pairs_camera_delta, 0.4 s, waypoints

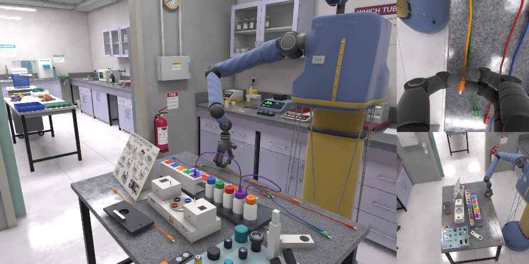R 161 211 1696, 0 96 27, -73 18 -66, 5, tips 0 -14 158, 15 12 159, -15 14 160. Base. Camera 690, -1 -96 -27

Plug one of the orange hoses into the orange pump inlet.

position x=+0 y=+1 z=+1 rotation rx=+0.0 ry=+0.0 rz=-0.1 grip=-5 thumb thumb_x=+0 thumb_y=+6 thumb_z=-3 index index_x=+0 index_y=-4 index_z=-1 middle middle_x=+0 middle_y=-6 middle_z=-2
